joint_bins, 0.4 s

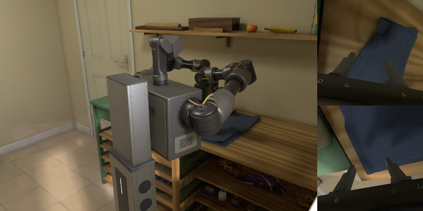R joints 107 -14 -99 94 -61 13 17, 390 159 81, -5 24 -97, 8 -97 -24, 70. L joints 105 31 -113 80 -53 14 -19, 678 224 81, 28 -29 -92, 24 -90 36, 70. Torso joints 619. Base. Camera -599 -950 704, 52 78 -34, 82 -57 -4

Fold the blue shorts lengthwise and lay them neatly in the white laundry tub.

130 145 133 138 118 129 158 161 131 126 137 137 110 121 175 162 128 128 128 128
